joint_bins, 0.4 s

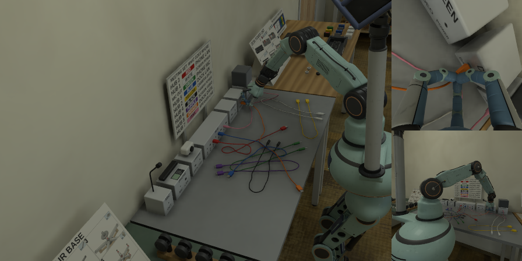R joints 36 56 78 54 27 -19, 594 -350 845, 50 2 -87, 42 -88 22, 0, tips 0 -7 133, 5 4 130, -8 6 133. Torso joints 303. Base. Camera -65 1486 1977, 40 -73 -55, -90 -42 -9

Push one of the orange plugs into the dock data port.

126 132 120 120 130 138 0 128 129 127 128 128 128 128 128 128 128 128 128 128
